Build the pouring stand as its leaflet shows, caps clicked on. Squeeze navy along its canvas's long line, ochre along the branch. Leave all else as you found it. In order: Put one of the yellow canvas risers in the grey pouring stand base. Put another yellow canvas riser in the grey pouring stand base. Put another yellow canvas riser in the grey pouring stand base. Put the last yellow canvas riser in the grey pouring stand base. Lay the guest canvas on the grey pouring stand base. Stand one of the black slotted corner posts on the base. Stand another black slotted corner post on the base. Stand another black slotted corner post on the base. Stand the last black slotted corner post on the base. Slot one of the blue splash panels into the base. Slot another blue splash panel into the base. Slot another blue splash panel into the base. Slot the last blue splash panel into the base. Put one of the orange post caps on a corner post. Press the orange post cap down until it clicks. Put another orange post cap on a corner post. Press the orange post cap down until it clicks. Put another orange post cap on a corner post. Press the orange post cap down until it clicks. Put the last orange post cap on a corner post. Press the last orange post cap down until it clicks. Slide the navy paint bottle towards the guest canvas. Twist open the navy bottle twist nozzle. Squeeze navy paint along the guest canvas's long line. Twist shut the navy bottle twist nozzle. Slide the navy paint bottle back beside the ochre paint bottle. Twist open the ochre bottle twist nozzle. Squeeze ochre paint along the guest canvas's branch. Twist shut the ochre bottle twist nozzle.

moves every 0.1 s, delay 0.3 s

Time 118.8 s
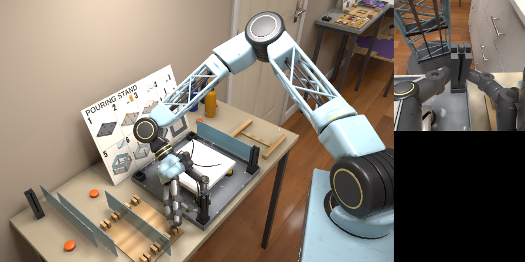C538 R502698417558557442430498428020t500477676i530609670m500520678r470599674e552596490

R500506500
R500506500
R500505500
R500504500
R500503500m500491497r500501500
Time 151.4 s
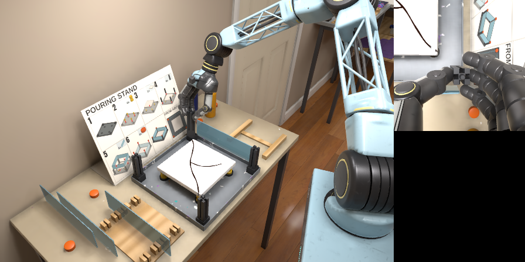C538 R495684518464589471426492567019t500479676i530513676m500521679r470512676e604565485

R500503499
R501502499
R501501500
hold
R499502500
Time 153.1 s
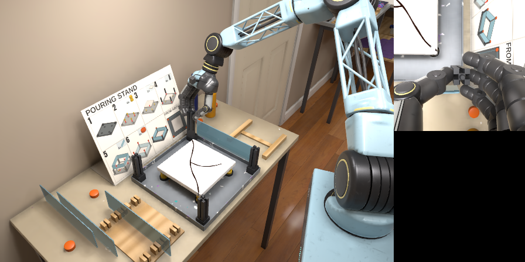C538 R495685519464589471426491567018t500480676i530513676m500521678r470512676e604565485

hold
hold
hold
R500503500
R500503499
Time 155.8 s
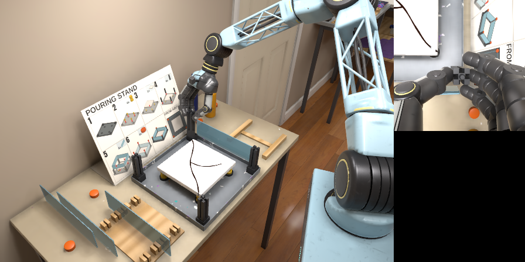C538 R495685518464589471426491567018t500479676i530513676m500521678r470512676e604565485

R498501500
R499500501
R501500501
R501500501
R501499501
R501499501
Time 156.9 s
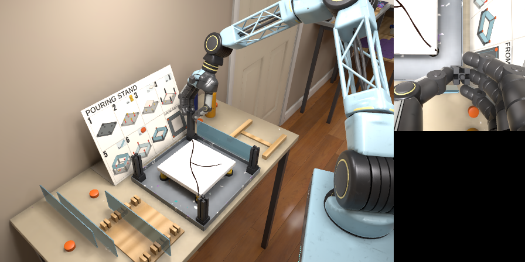C538 R495685519464589471426492567019t500479676i530513676m500521678r470512676e604565485

R500503499
hold
hold
hold
hold
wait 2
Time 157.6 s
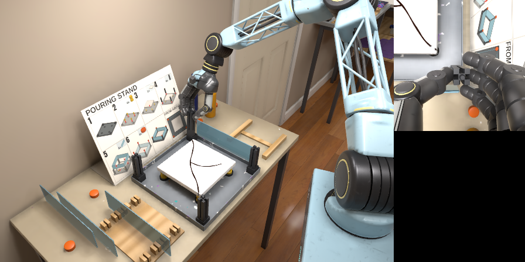C538 R495685519464589471426491567018t500480676i530513676m500521678r470512676e604565485

hold
R500503497
R499503495
R497502496
R496501500
hold
R500500502
R500500502
R500501501
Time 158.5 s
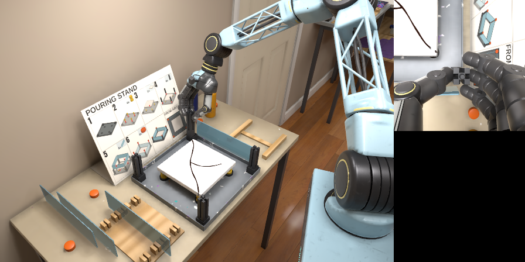C538 R494685518464589471426491567018t500480676i530513676m500521678r470512676e603564485

R501499500
R501500500
R501501500
R500502500
R500502500
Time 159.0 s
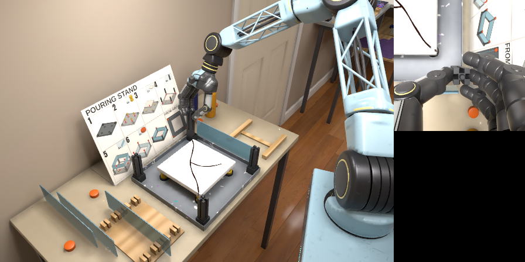C538 R495684519464589471426492567019t500479676i530513676m500521679r470512676e603565485

R500503500
hold
R499502499
R499501499
R500500500
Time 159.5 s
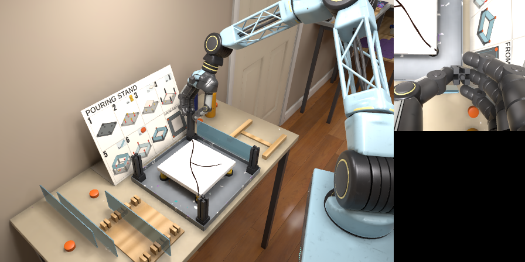C538 R495685519464589471426491567018t500480676i530513676m500521678r470512676e603565485

R501501500
R502500499
R502500499
R500501500
hold
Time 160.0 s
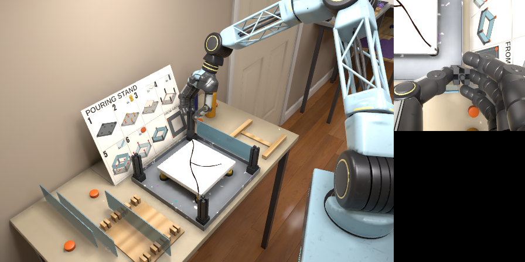C538 R495685519464589471426492567019t500479676i530513676m500521678r470512676e603565485

R499502500
hold
R500502499
hold
R501501499
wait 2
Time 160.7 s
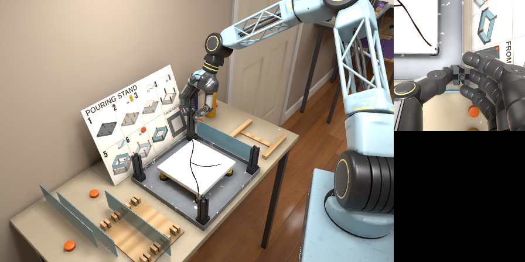C538 R496685519464589471426491567019t500479676i530513676m500521678r470512676e604565485

R499502499
hold
R499503500
R500502499
R500501498
hold
R500502499
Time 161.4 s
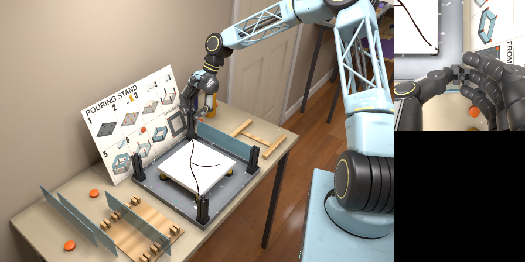C538 R496685519464589471426491567018t500479676i530513676m500521678r470512676e604565485

R500503500
hold
hold
R500502498
R500501498
hold
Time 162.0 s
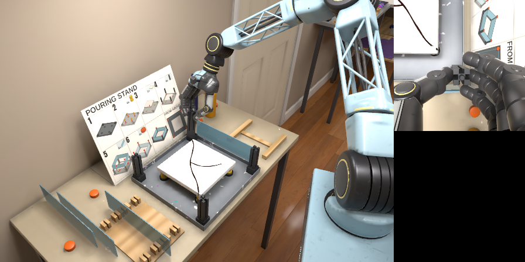C538 R496685519464589471426491567018t500479676i530513676m500521678r470512676e604564484

R499502500
R500503500
hold
R500503499
R499502497
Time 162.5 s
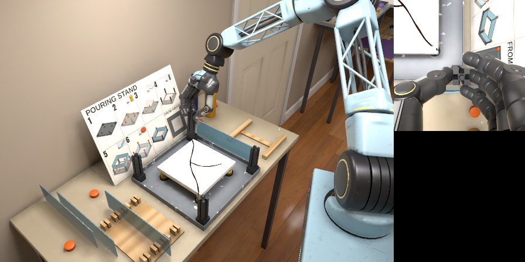C538 R496685518464589471426491567018t500479676i530513676m500521678r470512676e604564484

R499501498
R500502499
hold
R500503500
hold
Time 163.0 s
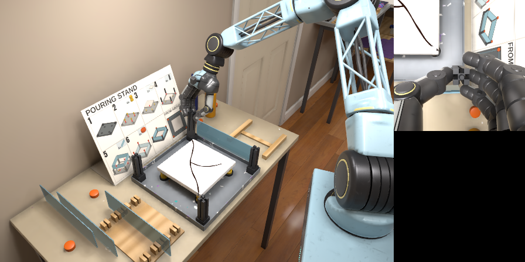C538 R496685518464589471426491567018t500479676i530513676m500521678r470512676e604564484

R499502499
R499501497
R498501496
R498500497
R498499498
R498500499
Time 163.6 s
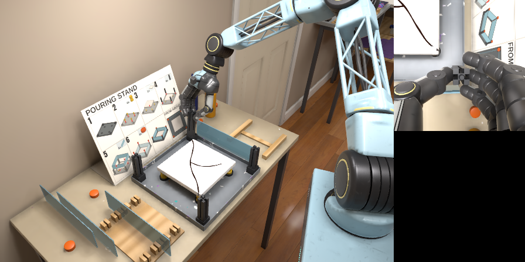C538 R496685518464589471426491567018t500479676i530513676m500521678r470512676e604564484

hold
R499499501
R500500501
R500501500
R500502500
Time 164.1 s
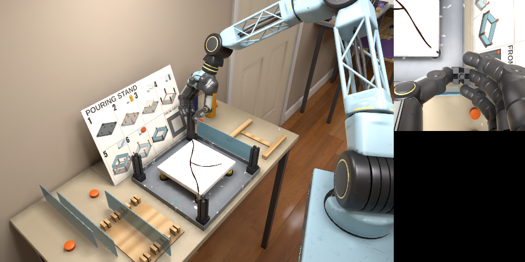C538 R495685517464589471426492567019t500479676i530513676m500521678r470512676e603564484

R500503500
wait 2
R498501500
hold
R498501500
R498500501
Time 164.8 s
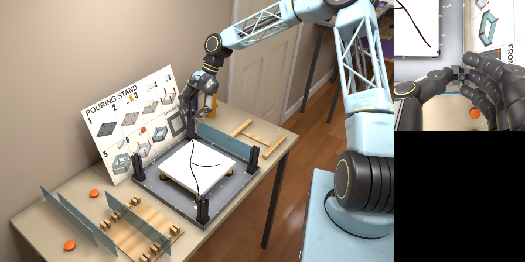C538 R495685517464589471426491567018t500479676i530513676m500521678r470512676e603564484

hold
R499500501
R500499501
hold
R500500500
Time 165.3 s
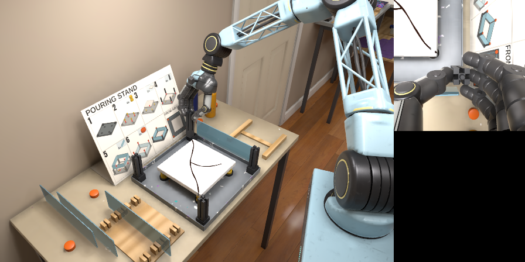C538 R494685518464589471426492567019t500479676i530513676m500521679r470512676e603564484

R501502500
R501503500
R500503500
hold
hold
R499502500
